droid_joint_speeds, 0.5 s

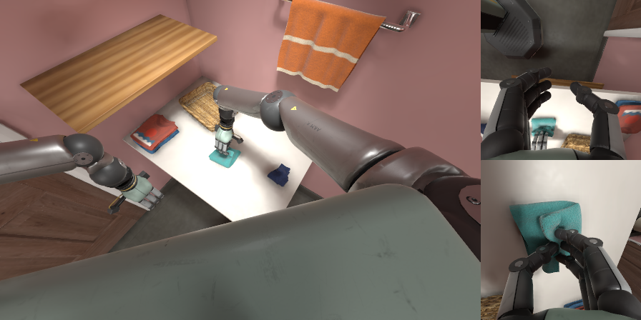R joints 72 -4 -115 28 -65 27 -7, 585 -42 60, -21 19 -96, -67 68 29, 3, tips 0 -14 144, 23 0 145, 0 6 148, -23 -4 145. L joints 94 56 -123 125 -63 -15 19, 382 270 166, 1 0 -100, 73 68 0, 30, tips 0 24 145, 23 -23 146, 0 -23 147, -23 -23 147. Torso joints 889. Base. Camera 120 -14 797, 47 -11 -88, -24 -97 0

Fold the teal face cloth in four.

[-0.10, -0.18, -1.02, -0.37, 0.78, 1.00, 0.60, 1.00, 0.000, 0.000, 0.000, 0.000, 0.000, 0.000, 0.000, 0.000, 0.000, 0.000, 0.000, 0.000, 0.00, -0.01, 0.00, 0.00, 0.00, 0.00, 0.00, 0.76, 0.000, 0.000, 0.000, 0.000, 0.000, 0.000, 0.000, 0.000, 0.000, 0.000, 0.000, 0.000, -0.001, 0.000, 0.000, 0.000]
